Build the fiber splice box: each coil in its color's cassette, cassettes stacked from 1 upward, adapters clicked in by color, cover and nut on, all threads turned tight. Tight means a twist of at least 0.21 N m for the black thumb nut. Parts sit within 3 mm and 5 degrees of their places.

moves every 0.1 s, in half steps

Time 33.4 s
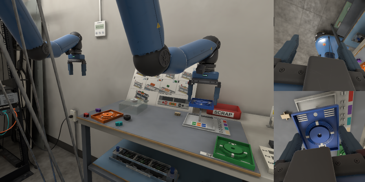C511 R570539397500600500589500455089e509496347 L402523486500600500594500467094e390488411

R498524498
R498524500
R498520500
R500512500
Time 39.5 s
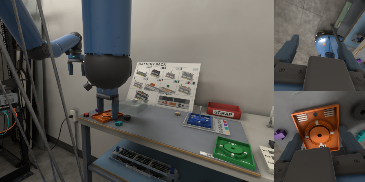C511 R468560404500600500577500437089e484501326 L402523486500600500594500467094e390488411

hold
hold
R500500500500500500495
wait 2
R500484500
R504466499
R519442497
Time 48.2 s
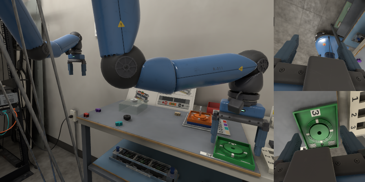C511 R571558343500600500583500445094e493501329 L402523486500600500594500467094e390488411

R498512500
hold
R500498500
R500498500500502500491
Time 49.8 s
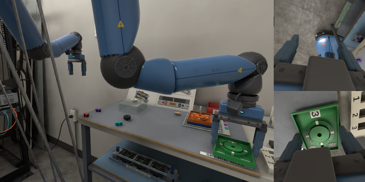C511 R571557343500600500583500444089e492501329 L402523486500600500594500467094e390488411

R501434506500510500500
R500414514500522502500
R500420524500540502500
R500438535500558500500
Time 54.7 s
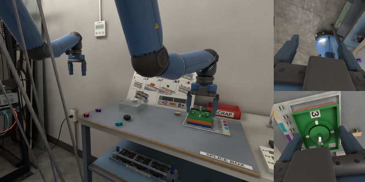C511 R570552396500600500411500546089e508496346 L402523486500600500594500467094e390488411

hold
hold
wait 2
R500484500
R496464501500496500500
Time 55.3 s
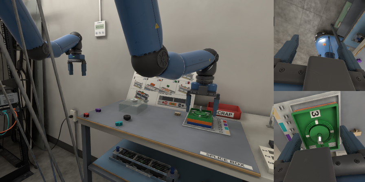C511 R570550396500600500411500546094e508496346 L402523486500600500594500467094e390488411

R475446504500482500500
R452438510500466500492
R428456516500448500500
R411482519500434500487
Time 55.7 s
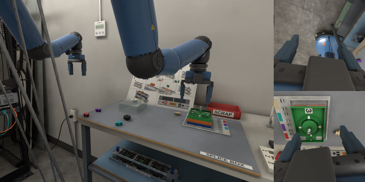C511 R560539399500600500402500522087e503498345 L402523486500600500594500467094e390488411

R405496520500430500500
R405500520500428502494
R405502520500428502500
R405502522500430502495
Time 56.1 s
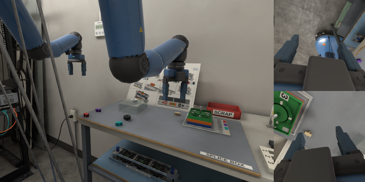C511 R539538403500600500405500468075e494500340 L402523486500600500594500467094e390488411

R405500522500430500500
R405500520500428500495
R405500520500430502500
R405500520500430502495
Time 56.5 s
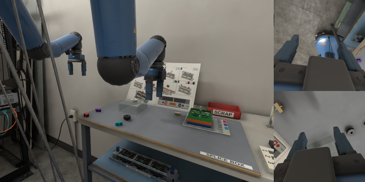C511 R518538408501600500436500423065e488501336 L402523486500600500594500467094e390488411

R407500522500430502500
R407502522500430502495
R405502522500428502500
R405502522500430500494
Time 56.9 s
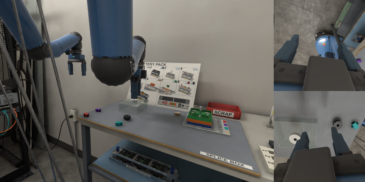C511 R497539412500600500486500401055e485501336 L402523486500600500594500467094e390488411

R405504522502430500500
R405508522502430502495
R405512522500430502500
R407514522500428502492
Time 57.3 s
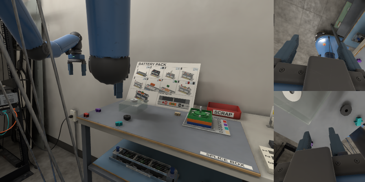C511 R476540417501600500539500408044e483501339 L402523486500600500594500467094e390488411

R407520522500428502500
R409528523500432502500
R424538517500444502500
R445544513500460500500
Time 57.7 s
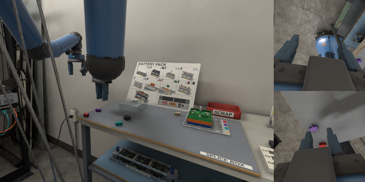C511 R456547421500600500579499439036e479499345 L402523486500600500594500467094e390488411

R468538507502478500500
R487526502502490502500
R498514500
hold
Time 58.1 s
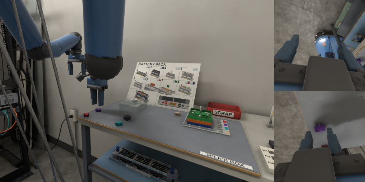C511 R452553422500600500586500449036e478499346 L402523486500600500594500467094e390488411

hold
hold
R502514500
R502528500
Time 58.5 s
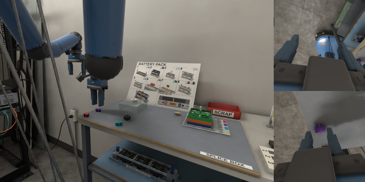C511 R452554422500600500586500448036e478499346 L402523486500600500594500467094e390488411

R500528498
R500522498
R500512500
hold
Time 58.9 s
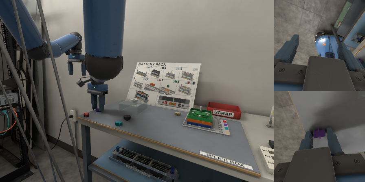C511 R452559422500600500586500448036e478499346 L402523486500600500594500467094e390488411

hold
R500500500500500500480
hold
hold
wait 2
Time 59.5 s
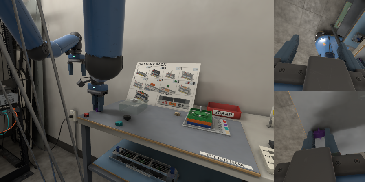C511 R452559422500600500586500448026e478499346 L402523486500600500594500467094e390488411

hold
hold
hold
R500482500
R506464499
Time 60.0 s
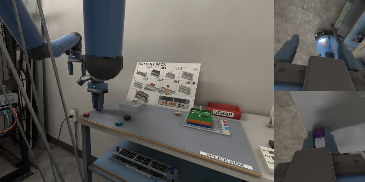C511 R452557422500600500586500448026e478499346 L402523486500600500594500467094e390488411

R528448493
R551438487
R572444482498498500500
R587458479
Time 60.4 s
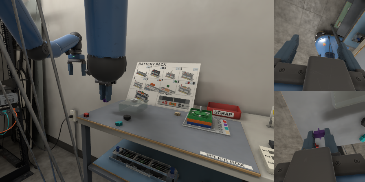C511 R465545419499600500586501449026e481500343 L402523486500600500594500467094e390488411

R595468478500498498500
R597478478
R599484479
R599488477498498498500
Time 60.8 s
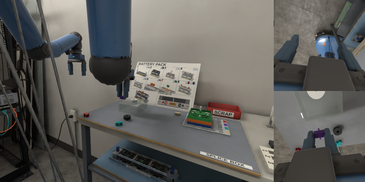C511 R487540415499600500586501450026e484501337 L402523486500600500594500467094e390488411

R599490477
R601494477
R601496477500498500500
R601498477
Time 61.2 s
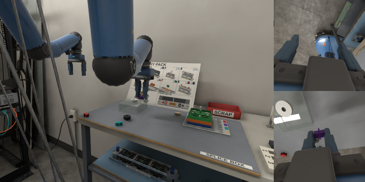C511 R509538410499600500587501451026e486501336 L402523486500600500594500467094e390488411

R601498477
R601500477498498498500
R601500477
R601500477
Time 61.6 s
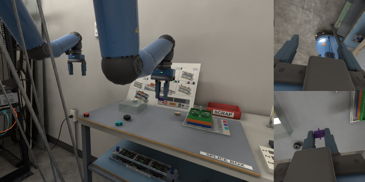C511 R531538404499600500588501452026e490500338 L402523486500600500594500467094e390488411

R601500477500498498500
R601500477
R601500477
R601500477
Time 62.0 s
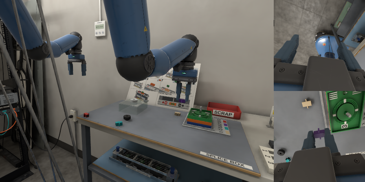C511 R553538399499600500588501452026e498499343 L402523486500600500594500467094e390488411

R601500477500498498500
R601500477
R601500477498498498500
R599504477
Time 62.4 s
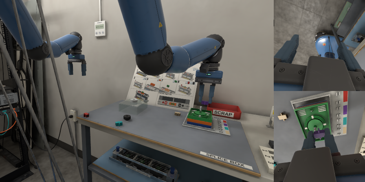C511 R576538395500600500589500454026e511495347 L402523486500600500594500467094e390488411

R587524481500498500500
R570546484
R544558490
R521560496
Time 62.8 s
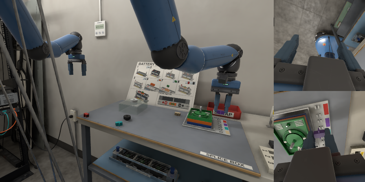C511 R589549391499600500589501454026e521491350 L402523486500600500594500467094e390488411

R506548499
R500528500
R500512500
hold
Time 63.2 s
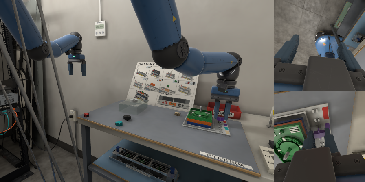C511 R589554391500600500589500454026e521490350 L402523486500600500594500467094e390488411

R500500500
hold
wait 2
R498506500
R500512500
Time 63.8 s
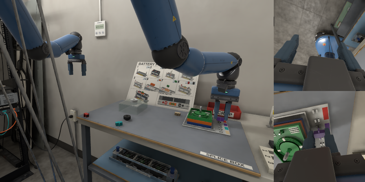C511 R589555391500600500589500454026e521490350 L402523486500600500594500467094e390488411

R500516500
R500516500
R500522500
R500528500
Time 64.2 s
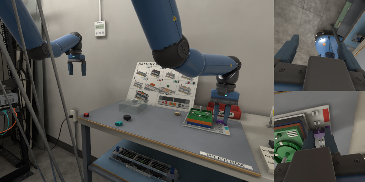C511 R589558392500600500589500454026e522490350 L402523486500600500594500467094e390488411

R498536500
R498544500
R500544500
R498538500
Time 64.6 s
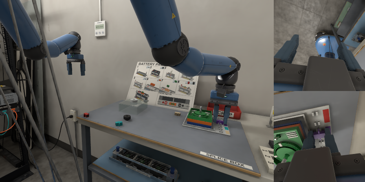C511 R589559392501600501589500454026e523489351 L401523485501600500594500467094e390488411

R498526498
R498512498
R498500500
R500490500
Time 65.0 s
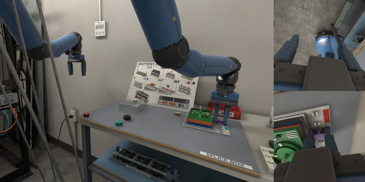C511 R589559392500600500589500454026e522490350 L402523486500600500594500467094e390488411

R500488500
hold
R496490499
hold
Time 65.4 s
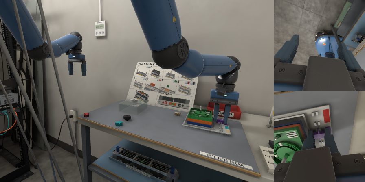C511 R589558392501600500589499454026e521490350 L402523486500600500594500467094e390488411

hold
R500496500
R500500500
R498502500500500502510
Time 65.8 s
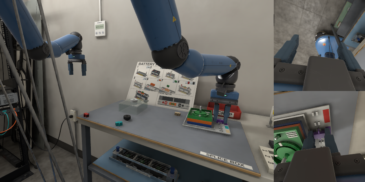C511 R590558392501600500589499454026e521490350 L402523486500600500594500467094e390488411

R498500500500500502504
hold
hold
hold
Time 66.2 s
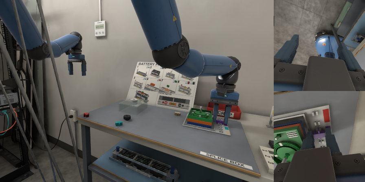C511 R590558392500600500589500455030e522490350 L402523486500600500594500467094e390488411

R498500498
hold
hold
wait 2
R500486500
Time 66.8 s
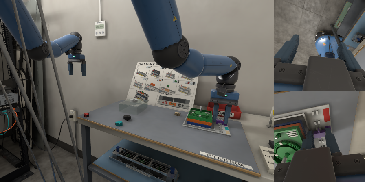C511 R589558392500600500589500455030e522490350 L402523486500600500594500467094e390488411

R498468502
R491444505
R482428511
R459432527500502500500
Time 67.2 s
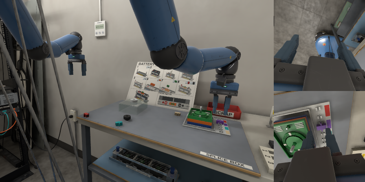C511 R588547393500600500589500454030e520491350 L402523486500600500594500467094e390488411

R438450542500502500506
R425470548500502500500
R420486551500504502500
R420500553500504502500
